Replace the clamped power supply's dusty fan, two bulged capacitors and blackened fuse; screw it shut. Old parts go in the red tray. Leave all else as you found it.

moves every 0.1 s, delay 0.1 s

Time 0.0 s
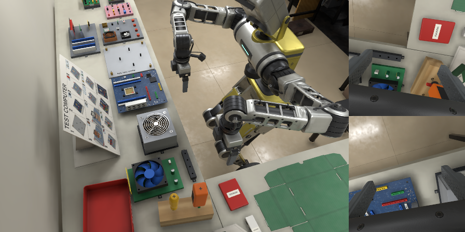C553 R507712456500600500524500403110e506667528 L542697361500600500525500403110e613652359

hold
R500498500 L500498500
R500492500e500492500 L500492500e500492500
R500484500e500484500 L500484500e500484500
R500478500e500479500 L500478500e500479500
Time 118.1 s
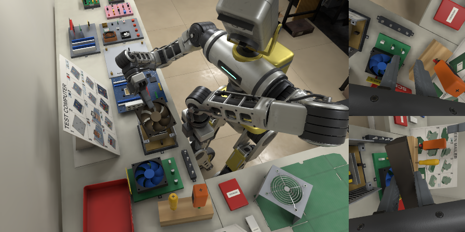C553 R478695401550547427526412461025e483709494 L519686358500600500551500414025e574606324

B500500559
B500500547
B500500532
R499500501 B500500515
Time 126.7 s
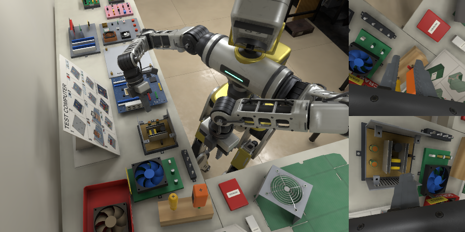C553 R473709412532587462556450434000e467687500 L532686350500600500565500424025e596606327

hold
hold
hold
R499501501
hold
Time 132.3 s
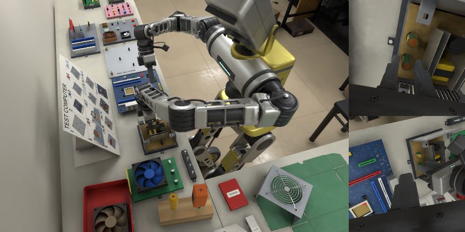C553 R475710453515587452526450417000e504687535 L471742419500600500529500404025e506655365

hold
L500500500500500500475
L500500500
hold
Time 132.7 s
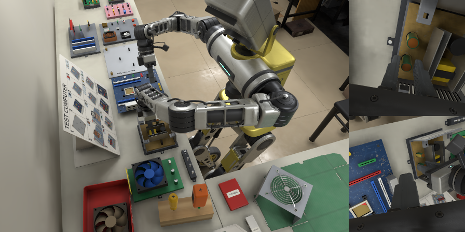C553 R475709453515587452526450417000e504687535 L471742419500600500529500404023e506656364

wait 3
L501495500
L501487500
L501475500
L500466499
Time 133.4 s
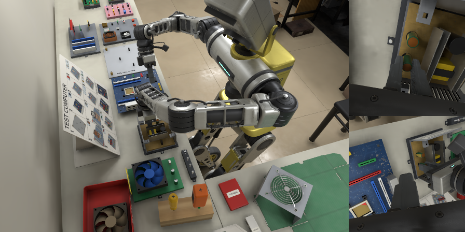C553 R474710453515587452525450417000e504687535 L471740419500600500529500404015e506654364

L497460494
L495457485e506473484
L491466470e508478476
L487479456e509488470
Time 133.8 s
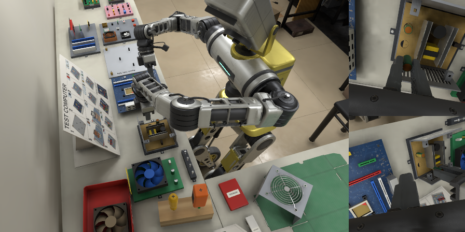C553 R475709453515587452526450417000e504687535 L470723416500600500529500404015e508645359

L485487449e510494468
L484488448
L484492448
L484496448
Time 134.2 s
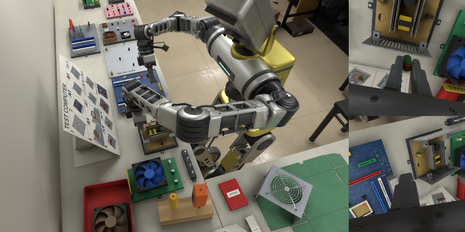C553 R475709453515587452526450417000e504687535 L464716395500600500529500404015e512641346

L485501447
L484505448e508506482
L484510449e507507486
L485513449
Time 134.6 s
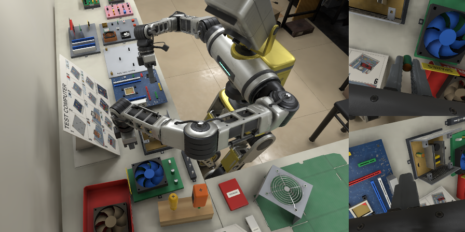C553 R475709453515587452526450417000e504687535 L457716372500600501529500404015e517643336

L485516449
L485517451
L488515459
L491511469
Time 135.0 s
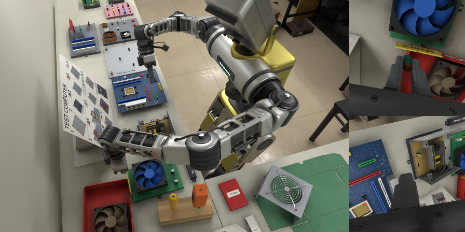C553 R475709453515587452526450417000e504687535 L452721353500600501529500404015e519650331

L494506483
hold
hold
hold
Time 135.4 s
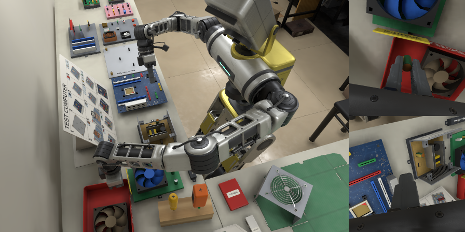C553 R475709453515587452526450417000e504687535 L449725342500600500529500404015e518654332

hold
hold
L500513500
L500526500
L501535500e496517506
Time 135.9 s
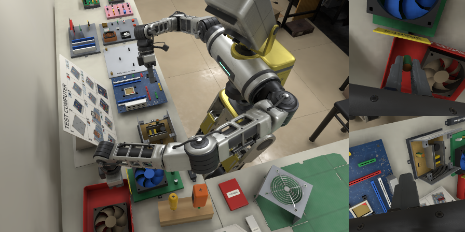C553 R475709453515587452526450417000e504687535 L449727342500600500529500404015e518655332

L500535500
L500528500
L500518500500500500510
L500508500
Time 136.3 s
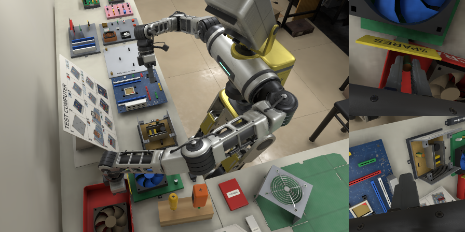C553 R475709453515587452526450417000e504687535 L449741342500600500529500404015e517662335

hold
hold
hold
L500500500
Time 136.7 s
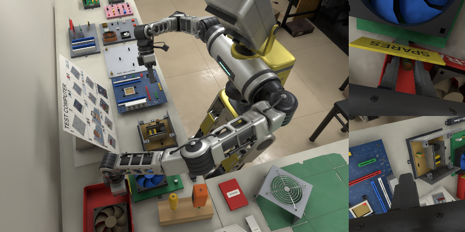C553 R475709453515587452526450417000e504687535 L449743342500600500529500404025e516664335

hold
hold
hold
hold
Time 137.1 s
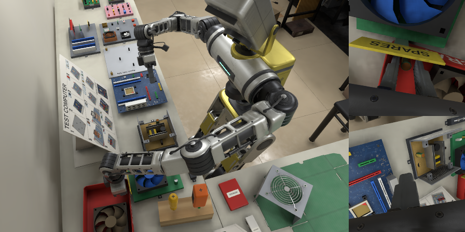C553 R475709453515587452526450417000e504687535 L449743342500600500529500404025e516664335

hold
hold
hold
hold
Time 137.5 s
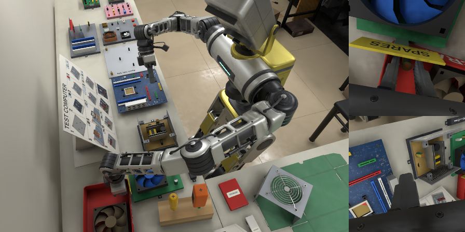C553 R475709453515587452526450417000e504687535 L449743342500600500529500404025e516664335

hold
hold
hold
L500485500
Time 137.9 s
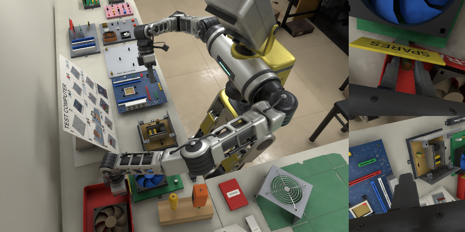C553 R475709453515587452526450417000e504687535 L449743342500600500529500404025e516664335

L500469500
L500456500
L504454500e505471490
L519463502e516468479
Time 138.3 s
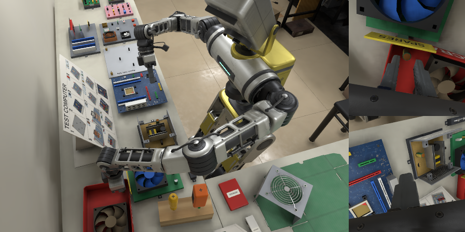C553 R475709453515587452526450417000e504687535 L449732342500600500529500404025e518657332

L537477504e526471469
L548489506500499500500
L550496507
L551501507
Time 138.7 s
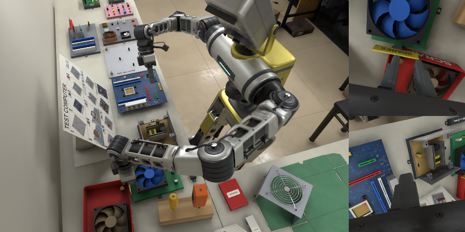C553 R475709453515587452526450417000e504686535 L462720344500600500529500404025e528645321

L551505507e530492478
L550510507e528495481
L549516507e526501483
L545523506e520507487
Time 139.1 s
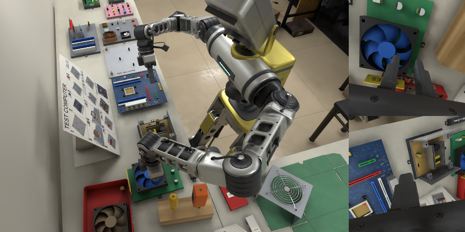C553 R475709453515587452525450417000e504687535 L484722347499600500529500404025e541642311

L539528505e515510490
L525532503e505514495
L512534502e497521499
L504529501e496524500
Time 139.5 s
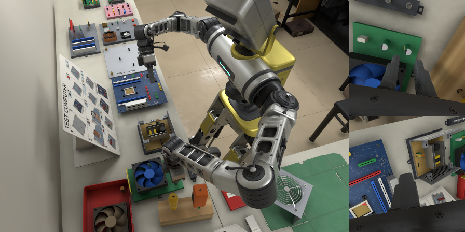C553 R475709453515587452526450417000e504687535 L500734350500600500530500404025e548646307

L501521500e499519499
L500511499
hold
hold
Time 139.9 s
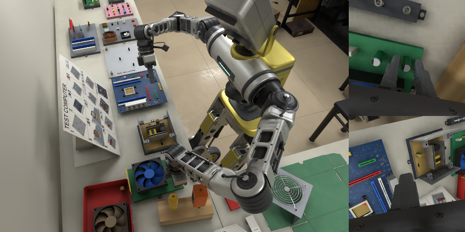C553 R475709453515587452526450417000e504687535 L501743350500600500530500404025e547653306

L500500501500500500476
hold
hold
hold
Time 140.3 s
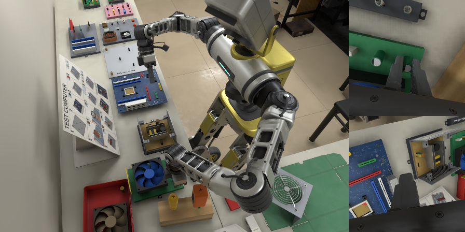C553 R475709453515587452526450417000e504687535 L501743350500600500530500404015e547653307

hold
hold
L500494500
L500488500
L500481500
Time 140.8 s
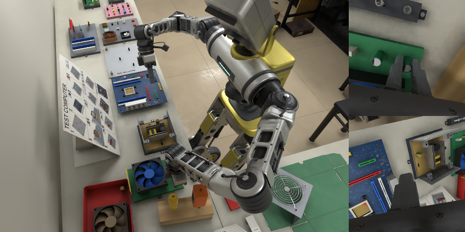C553 R475709453515587452526450417000e504687535 L501742350500600500530500404015e547653306

L499476500
L497470506
L493468515e491482507
L488478530
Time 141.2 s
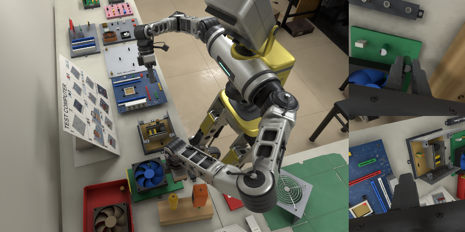C553 R475709453515587452526450417000e504687535 L501732351500600500530500404015e549648306

L483491542
L480500547
L479500548
L480499548e463501535
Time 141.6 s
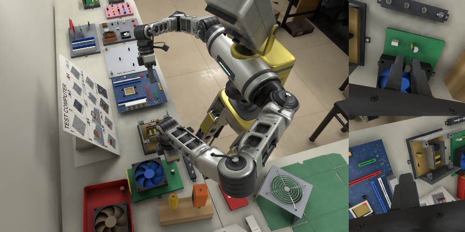C553 R475709453515587452526450417000e504686535 L494726367500600499530499404015e535645315

L480499548e467500536
L480499548e469503539
L480499548e472504541
L480499547
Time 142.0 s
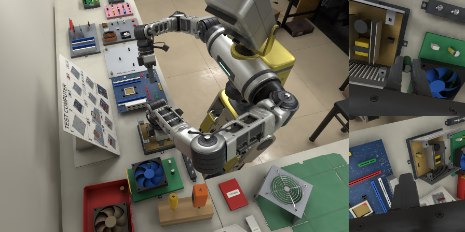C553 R475709453515587452526450417000e504687535 L484726388500600499530499404015e520646330

L480500547
L480500548
L481502546
L485514535e490513536
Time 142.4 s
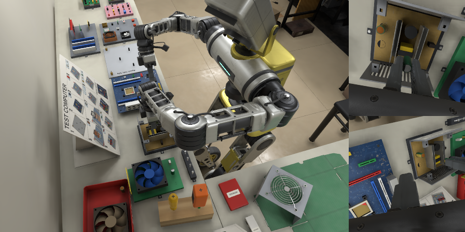C553 R475709453515587452526450417000e504687535 L475726408501600500530499404015e510649349

L490528521e494516526
L495532509
L499528503
L500517500
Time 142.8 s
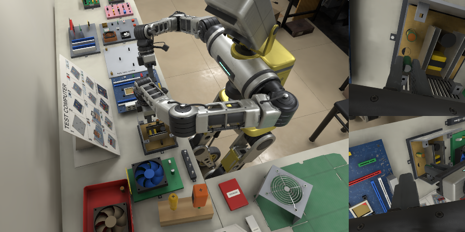C553 R475709453515587452526450417000e504686535 L471735419500600500530500404015e506656361

L500506499
hold
hold
L500502500
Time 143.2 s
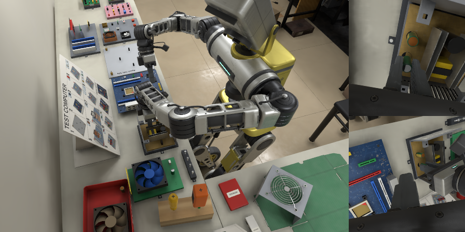C553 R475709453515587452526450417000e504687535 L471740419500600500529500404015e506659362

L501505500
L501506500
L500507500
L500508500
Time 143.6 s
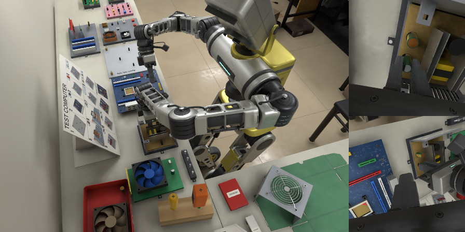C553 R475709453515587452526450417000e504687535 L471741419500600500530500404015e506660362

L500509500
L501508499
hold
hold
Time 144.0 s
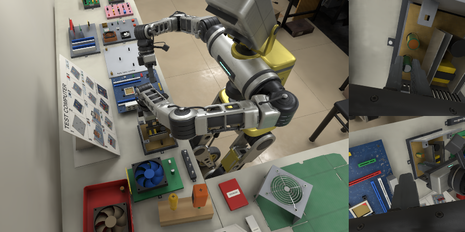C553 R475709453515587452526450417000e504687535 L471742419499600500530500404015e506661362

L501503499
L501500499
L501499499
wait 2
L500499499500500499510
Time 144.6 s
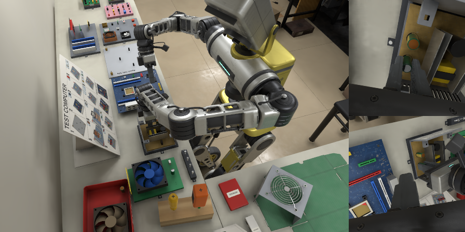C553 R475709453515587452525450417000e504687535 L471742419499600500529500404015e506661362

hold
hold
hold
hold
hold
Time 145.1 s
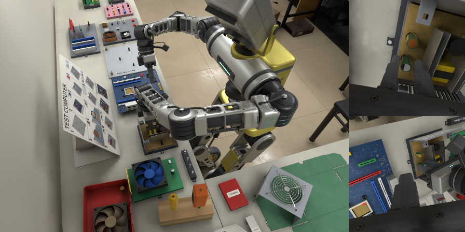C553 R475709453515587452526450417000e504687535 L471742419500600500529500404025e507661362

hold
L509500503
L518500506
L521501506
L519501505e500493499
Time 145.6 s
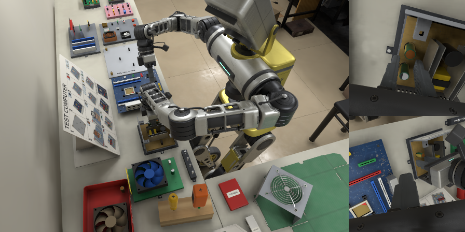C553 R475709453515587452526450417000e504687535 L476742421500600500529500404025e507660361

L512500503e499495502
hold
hold
L500500500500500500476
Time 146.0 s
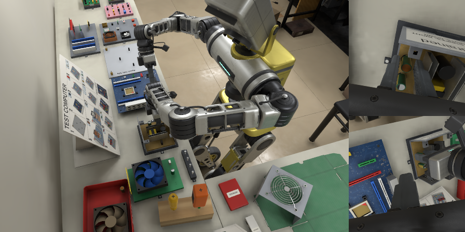C553 R475710453515587452525450417000e504687535 L480742422500600500530500404025e507659361

L500500500
hold
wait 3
L500495500
L500487500
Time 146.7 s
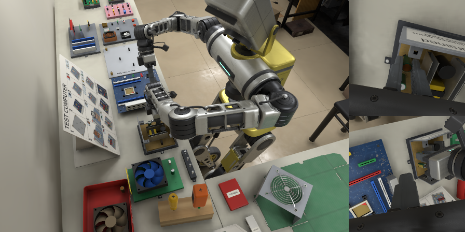C553 R475709453515587452526450417000e504687535 L480742422500600500530500404015e507659361

L500475500
L499466499
L497461493
L493460485500500501500
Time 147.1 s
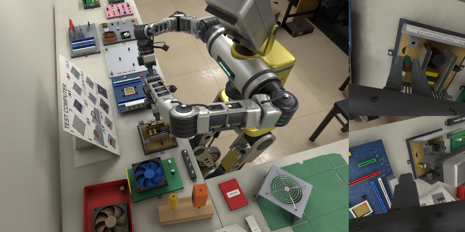C553 R475709453515587452526450417000e504687535 L480731421500600500529500404015e507654359

L486471470499500502500e507480478
L479485457499500502500e509486473
L476493451499500502500e511494469
L476495450499500503500e512499469
